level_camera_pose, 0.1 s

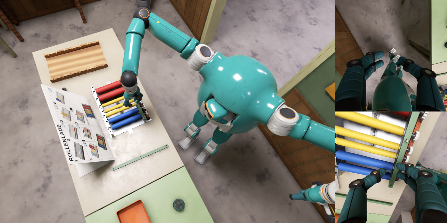R -119 1033 514, 0 100 2, 71 -1 70, 23, tips 0 -20 146, 12 19 147, -12 20 147. L 561 837 34, -1 100 0, -99 -1 -11, 32, tips 0 25 145, 12 -24 147, -12 -24 147. Base. Camera 1147, 6 91 41, 100 -7 0
R470758379500600502571499570023t500500500i500500500m500500500 L640709258499600500401499489032t500500500i500500500m500500500 B500500500

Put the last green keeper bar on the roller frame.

R473758363500600502549499587022t500501500m500499500
